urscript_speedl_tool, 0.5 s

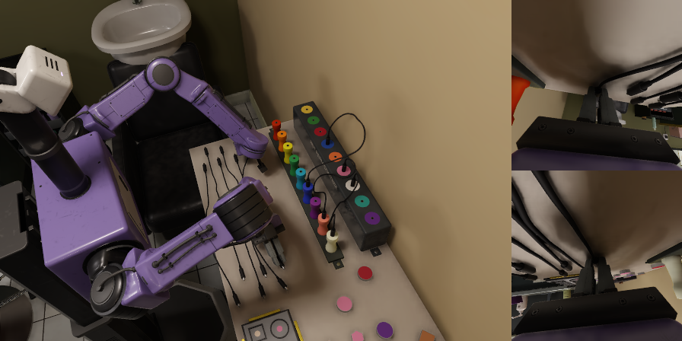R -33 988 485, 33 71 -62, 88 0 47, 11. L -138 988 939, -23 70 67, -95 0 -33, 10. Base. Camera 1006, -8 77 64, 99 10 0

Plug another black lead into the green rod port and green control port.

speedl(in_tool([-0.067, 0.016, -0.096, 0.00, 0.21, 0.28]), a=5) # right
rq_move(255) # right
speedl(in_tool([-0.064, -0.011, -0.073, 0.00, 0.23, -0.23]), a=5) # left
rq_move(255) # left
set_base([0.000, 0.000, 0.000])
